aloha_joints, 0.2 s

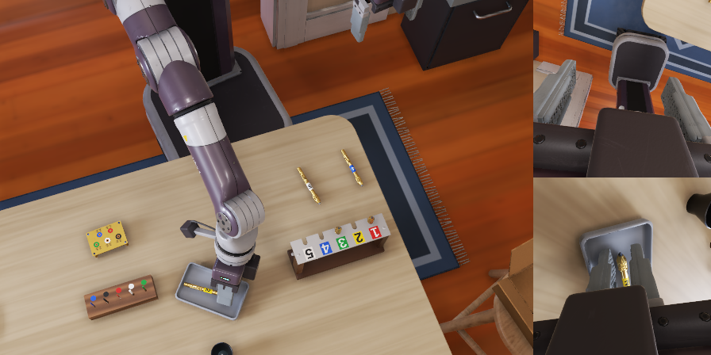R joints -1 97 -14 35 -23 48 -34, 676 -246 24, 28 -29 -92, 69 -61 40, 20. L joints 0 16 12 99 0 55 0, 424 188 285, 0 0 -100, 0 -100 0, 94. Torso joints 749. Camera 934 -298 1179, -35 18 -92, 45 90 0
[-0.001, 0.279, 0.203, 1.721, 0.002, 0.954, 0.000, 1.00, -0.012, 1.700, -0.241, 0.615, -0.400, 0.835, -0.593, 0.21, 0.749]

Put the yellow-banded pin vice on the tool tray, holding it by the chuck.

[-0.001, 0.278, 0.203, 1.722, 0.002, 0.953, -0.001, 1.00, -0.019, 1.619, -0.232, 0.706, -0.412, 0.829, -0.569, 0.21, 0.749]
